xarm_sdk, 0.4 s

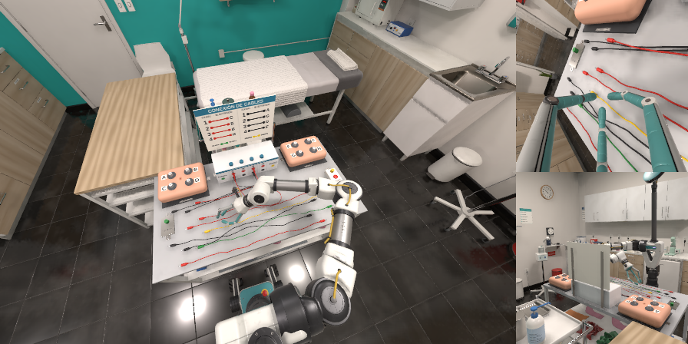R 486 81 83, 6 71 -70, -7 -70 -71, 26, tips 0 -19 199, 17 10 200, -17 10 199. Base. Camera 151 -26 969, 53 -15 -84, -27 -96 0
arm.set_servo_cartesian([485.6, 80.7, 82.6, -134.4, 0.4, -5.5])
arm.set_gripper_position(125)
arm.move_thumb(0.0, -19.3, 199.0)
arm.move_index(16.6, 9.8, 199.7)
arm.move_middle(-16.6, 10.0, 199.3)
base.move(0.0, 0.0, 0.0)

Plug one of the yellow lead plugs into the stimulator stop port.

arm.set_servo_cartesian([461.0, 116.8, 47.4, -129.9, 0.0, 2.2])
arm.set_gripper_position(128)
arm.move_thumb(0.0, -20.0, 199.1)
arm.move_index(16.8, 10.2, 199.7)
arm.move_middle(-16.4, 10.6, 199.3)
